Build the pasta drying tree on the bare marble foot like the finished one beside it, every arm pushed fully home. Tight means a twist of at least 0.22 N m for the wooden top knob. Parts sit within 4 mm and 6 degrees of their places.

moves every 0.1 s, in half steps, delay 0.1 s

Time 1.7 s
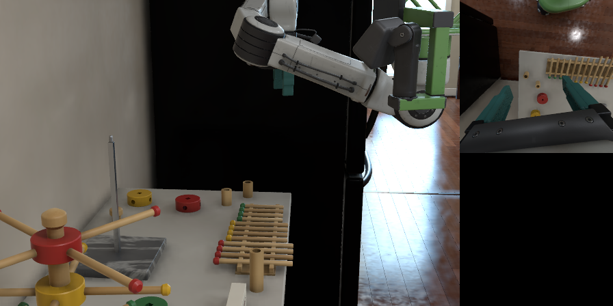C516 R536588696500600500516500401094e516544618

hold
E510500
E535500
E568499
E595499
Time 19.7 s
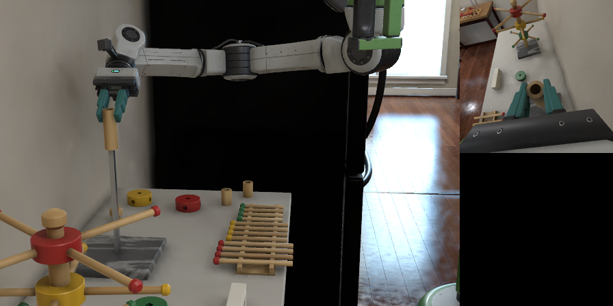C516 R433586601492560421401501511028e507569690

R500584500
R500588500
R500590500
R500590500
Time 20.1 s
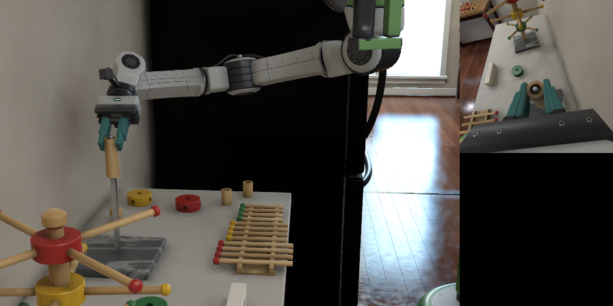C516 R433605601492560420401501511028e509580689

R502590500
R500590500
R500588500
R500588500
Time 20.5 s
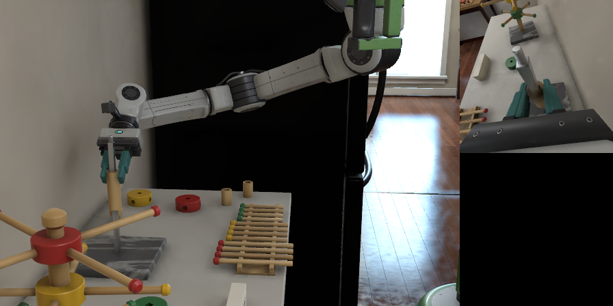C516 R433624601492560420401501511028e511590685

R500586502
R500578500
R500562500
R500544500
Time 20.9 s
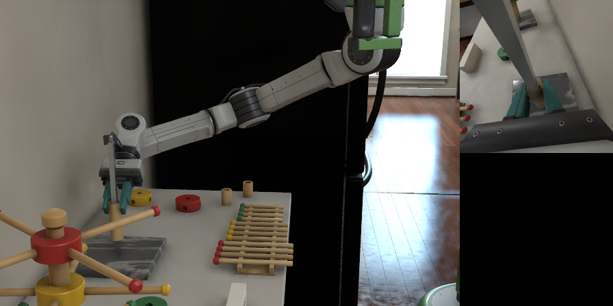C516 R433640601492560420401501511028e513596681

R500526502
R502514500
hold
R500504500
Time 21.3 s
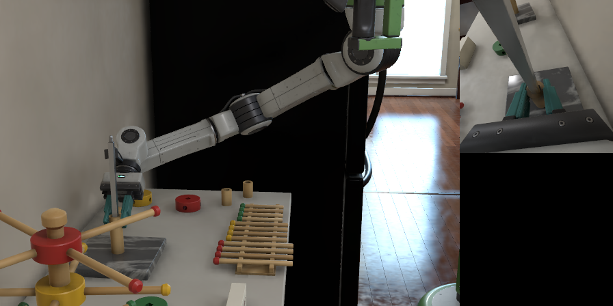C516 R433646601491560420401501511028e514599679

R500504500502500500500
hold
hold
R506504498
R512504498
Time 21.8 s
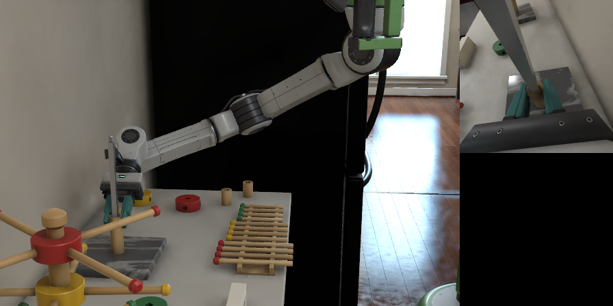C516 R433646601491560421401500512028e514599679

R522502498
R534502495
R544502493
R548502493
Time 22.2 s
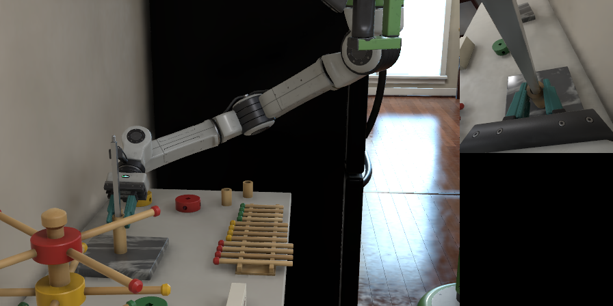C516 R435646601488560421401498514028e517601683

R554504493
R558506491
R550502489
R542500491e516502522
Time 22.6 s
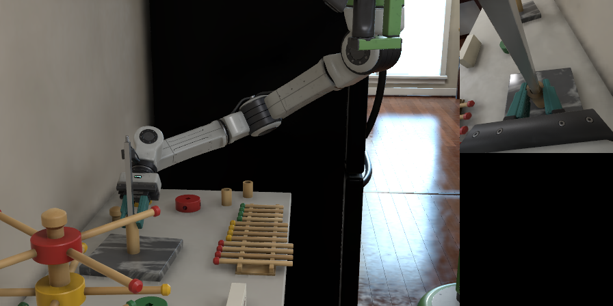C516 R444647600490560421401500513027e521602687

R542500491e516502520
R538498491e514502516
R526500494
hold
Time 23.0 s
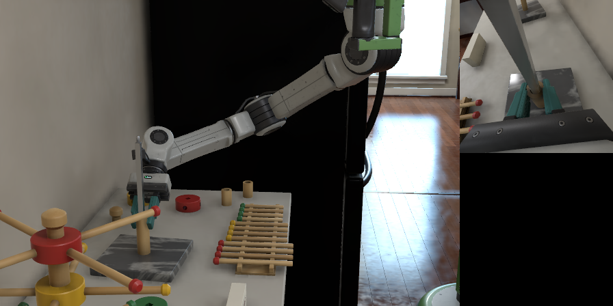C516 R449647600490560421401500513027e524603690

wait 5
R506500498
R502500500500498498519
R500500500
hold
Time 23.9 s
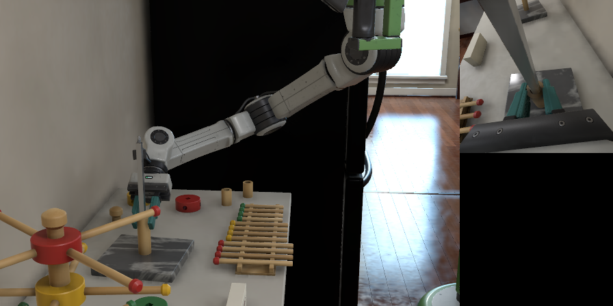C516 R449647599491560421401500512027e524603690

R502498500500498500500
hold
R500498500
hold
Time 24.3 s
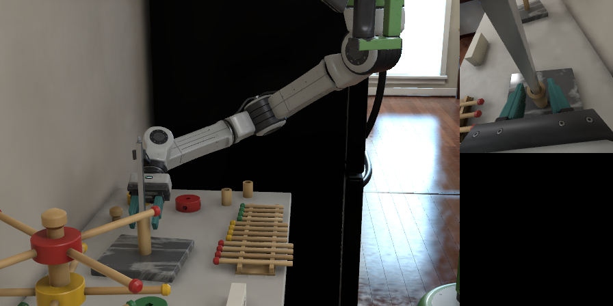C516 R449647599491560421401500511046e524603690

R500498508
R502494518500500500540
R505488534500500500540
R509484544500502500540
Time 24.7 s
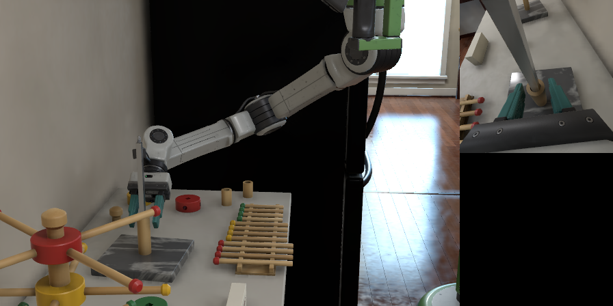C516 R449646602491560421401500511046e525602692

R519476542502504500540
R529470534502504498540
R544468519504508498539
R556470505506512498500
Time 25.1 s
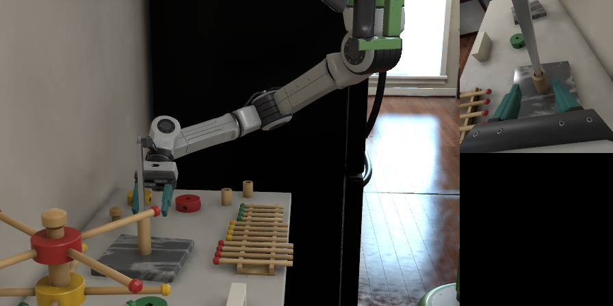C516 R454641610489561422401501514068e531600701

R564472487506516498500
R564476473506516496500
R555482457506516496500
R543488441506518496500
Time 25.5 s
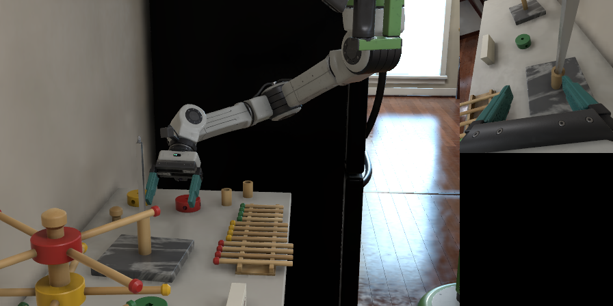C516 R467635607482565426403502525094e536594708

R529496418508522494500
R518504398508524492500e419468451
R508516384506526494500e417500421
R498528378504526496500e428532401
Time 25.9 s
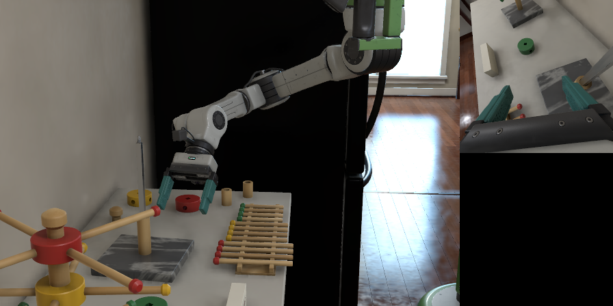C516 R472635588473570434409504541094e521588699

R488540376504524500500
R480548380502520502500
R474556386502518504500
R472558396502514504500
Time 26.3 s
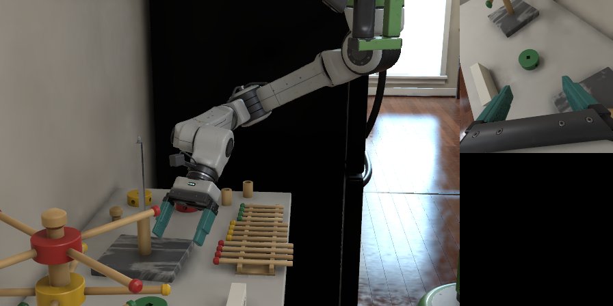C516 R470644562463571440416503554094e511599674

R475554414500510504500
R477546436
R483534460500504502500
R490518480
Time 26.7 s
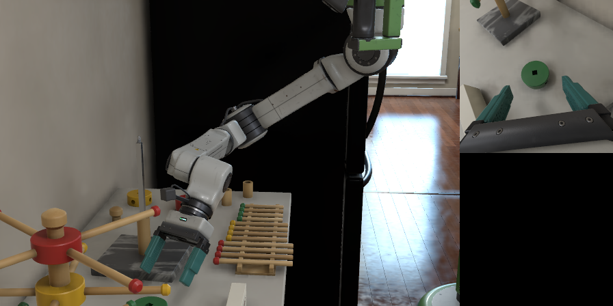C516 R465655545458571443419500559094e509604658

R496508494
hold
hold
hold
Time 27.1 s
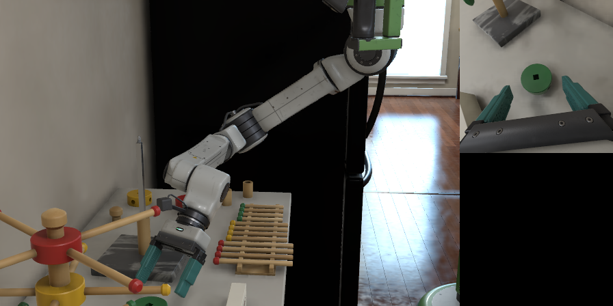C516 R464656543458570443420500560094e509605657

hold
R498504496
R494510490
R488522482
R482530476
R480534474
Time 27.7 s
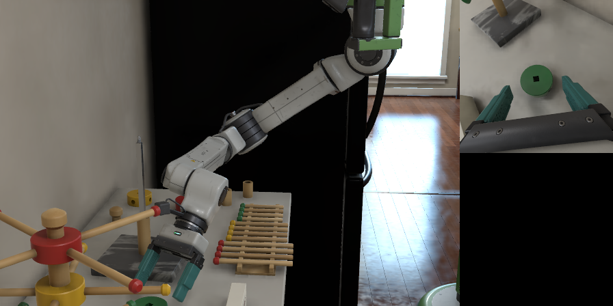C516 R462660541458571443420500560094e508606652

R482530474500500500460
R488522482500500500460
R494514488500500500460
R496506496
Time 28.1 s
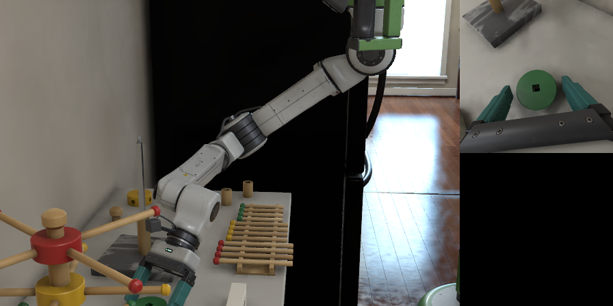C516 R458666536458571443420500560093e508606646

R500500498500500500460
R500498502500500500460
R500500500500500500460
R500500500500500500490
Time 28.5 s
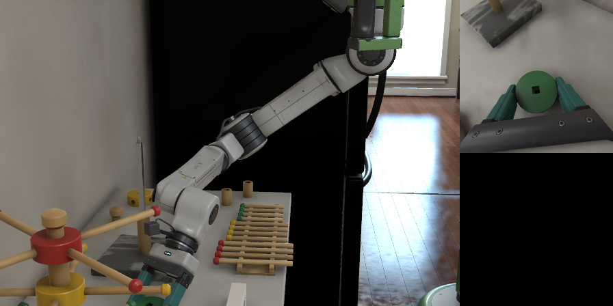C516 R458666536458571443420500560071e508606646

R500498500500500500490
R500498500500500500490
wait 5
R502494502
R502484504
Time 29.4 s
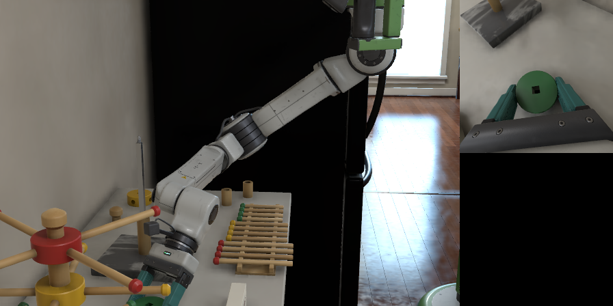C516 R458666536458571443420500560071e508606646

R502470512
R504458524500500502500
R509448546498500502500e499484556
R511444566498500502500e503482576
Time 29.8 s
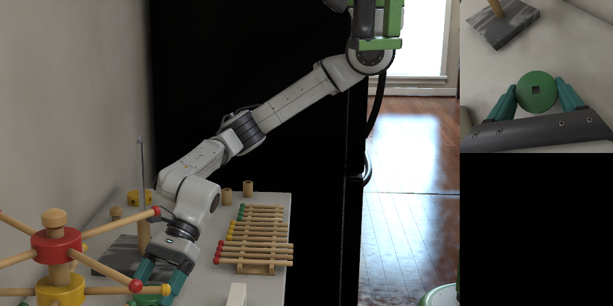C516 R459659539457570443420499560071e508605650

R513440586498500502500e511482594
R514438596496500500500
R510432602496502494500
R508430602494502488500
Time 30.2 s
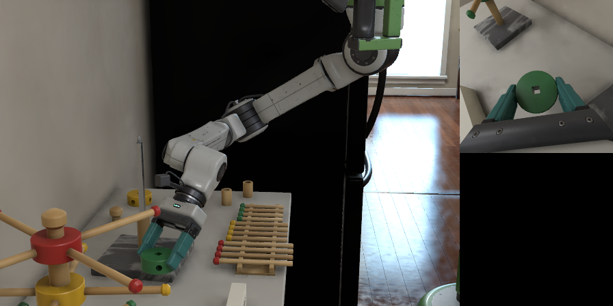C516 R462644560457569442420501561071e511600674

R512430604496498482500
R518432604498496478500
R522434604498492476500
R522436602500490476500
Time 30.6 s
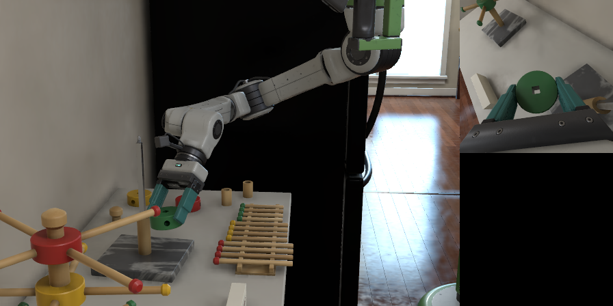C516 R464632580466572439420512559071e515592689

R518438600502486480500
R509440594502482488500
R491444586502474502500
R473448580502466516500
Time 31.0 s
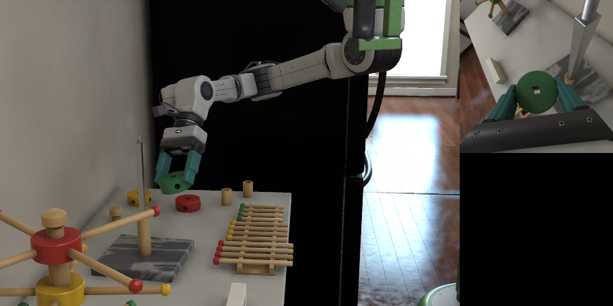C516 R467619600481576437416520550071e523582704

R455448573498460526500
R445448565496460528500
R447452549496470522500
R457458533496482516500
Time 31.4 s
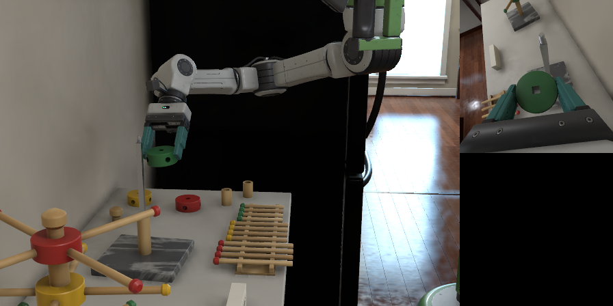C516 R456607616486572432403504523071e527580708

R470470518
R482482508
R494492502
hold
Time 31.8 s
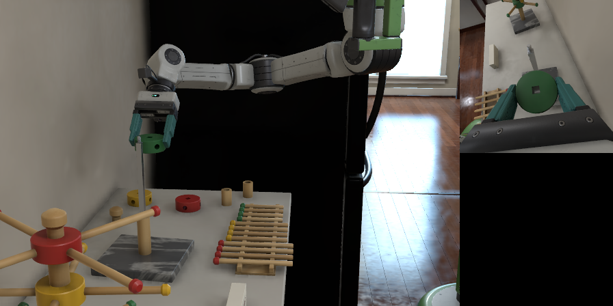C516 R452603618486571431402500520071e525578708

hold
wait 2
R500492498
R500482494
R498460486
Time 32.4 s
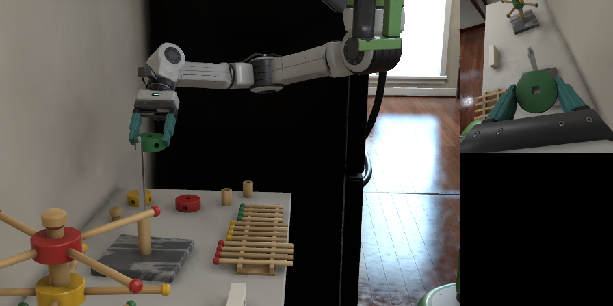C516 R452601618486571431402500520071e525577708

R496444478
R493438466
R491444452
R489464442
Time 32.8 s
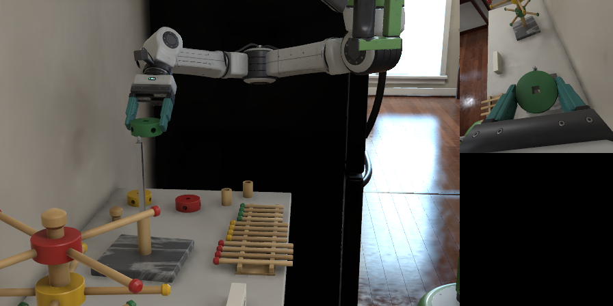C516 R451591613486571431402500520071e521571706

R489486438
R491508452
R495522468500500502500
R498528486
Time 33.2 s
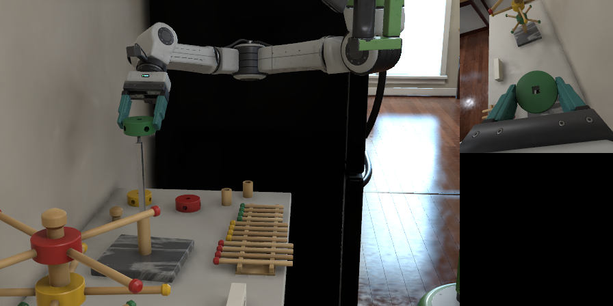C516 R449590601486571431402500520071e513568699

R500528496
R500530502
R500534502
R500548500
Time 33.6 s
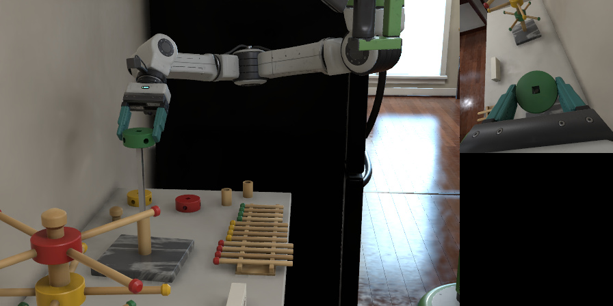C516 R449596600486571431402500520071e514571698

R500564500
R500578500
R500586500
R500590500
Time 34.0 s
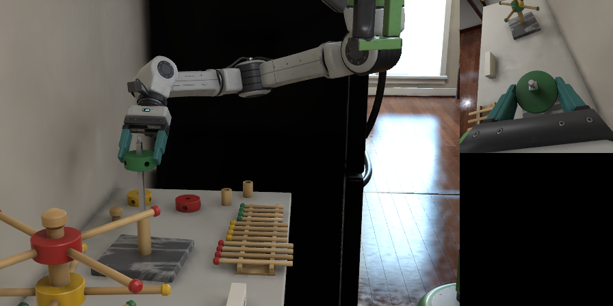C516 R448613600486571431402500520071e516582697

R500590500
R500586500
R500580500
R500564500
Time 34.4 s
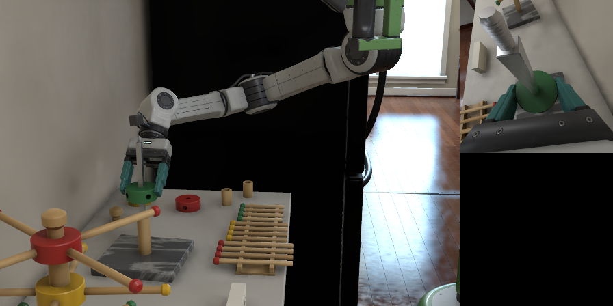C516 R448629600486571431402500520071e519589695

R500546500
R500526500
R500514500
R500504500
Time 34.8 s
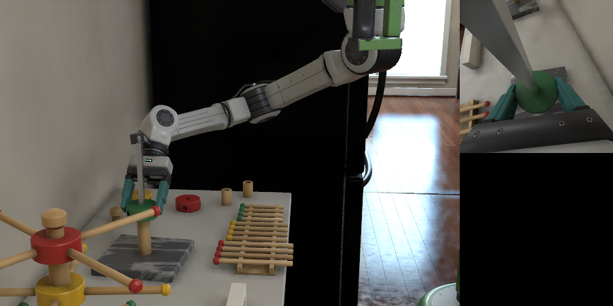C516 R448638600486571431402500520071e521595693

hold
hold
R500504500500500500517
hold
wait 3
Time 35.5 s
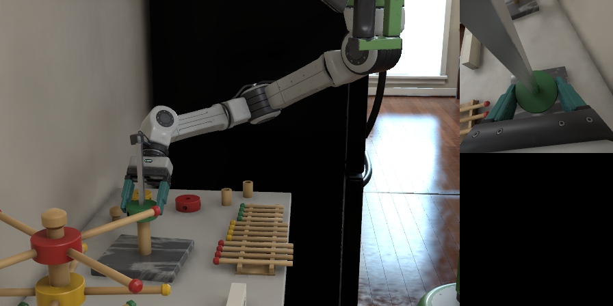C516 R448639600486571431402500520081e521596693

R502498500
hold
hold
R500498504
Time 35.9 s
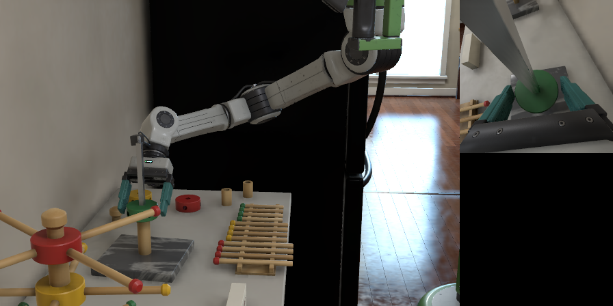C516 R449639600486571431402500520088e521596693

R502496510
R506492526
R511488546
R513484562500500500464
